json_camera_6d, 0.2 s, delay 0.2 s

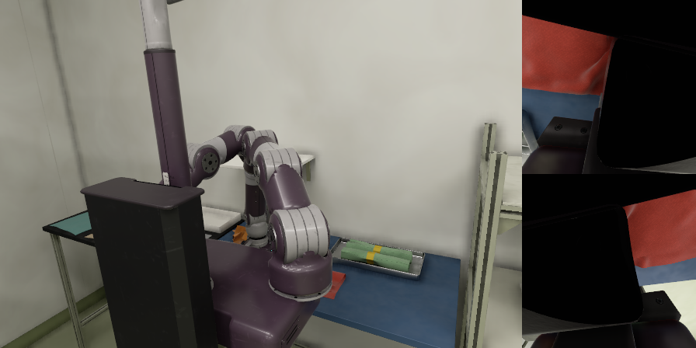R 2 345 1160, 9 96 28, 88 6 -47, 2. L 53 316 1250, 7 96 27, -89 -6 46, 0. Base. Camera 1480, -6 -96 -27
{"right": {"position": [0.002, 0.345, 1.160], "rotation": [0.468, -0.285, 0.836, 0.879, 0.059, -0.473], "gripper": 0.002}, "left": {"position": [0.053, 0.316, 1.250], "rotation": [-0.456, 0.270, -0.848, -0.887, -0.061, 0.458], "gripper": 0.000}, "base": [0.000, 0.000, 0.000]}

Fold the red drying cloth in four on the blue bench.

{"right": {"position": [0.002, 0.348, 1.160], "rotation": [0.469, -0.282, 0.837, 0.879, 0.056, -0.473], "gripper": 0.003}, "left": {"position": [0.052, 0.310, 1.248], "rotation": [-0.457, 0.269, -0.847, -0.886, -0.062, 0.459], "gripper": 0.013}, "base": [0.000, 0.000, 0.000]}
